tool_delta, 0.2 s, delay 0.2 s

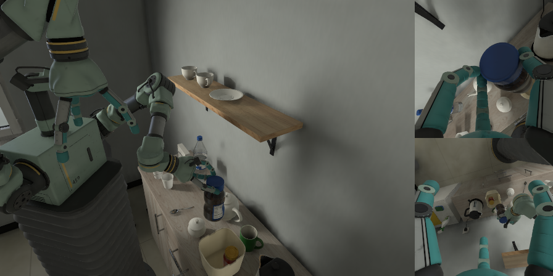R -234 234 419, 0 100 0, 25 0 97, 142, tips 0 -82 147, 71 41 147, -71 41 147. L 12 556 665, 82 53 22, 20 10 -98, 44, tips 0 67 150, 8 -10 148, -6 -8 147. Camera 1008, 0 51 86, 100 0 0

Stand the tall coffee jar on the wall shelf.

R500500500500500500500 L598466453490502506485t500478502i496508496m508516492
